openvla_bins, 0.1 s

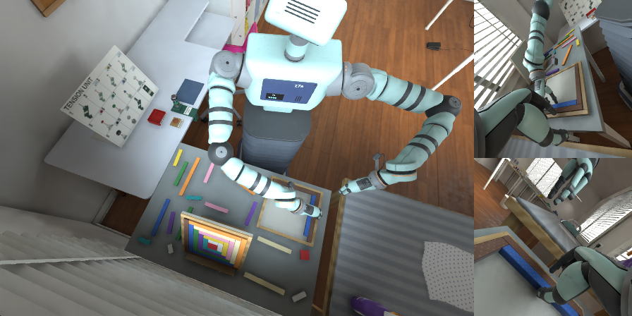R 316 238 889, 28 48 83, 89 18 -41, 19, tips 13 17 105, 13 61 105, 6 37 59. L 426 128 828, 0 41 91, 95 -29 13, 19, tips 12 -17 105, 13 -61 106, 5 -37 62. Base. Camera 940, 0 -41 -91

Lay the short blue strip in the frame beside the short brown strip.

127 127 127 128 128 128 60 128 128 128 128 128 128 128 128 128 128 128 128 128 128 128 61 128 128 128 128 128 128 128 128 128 128 128 128
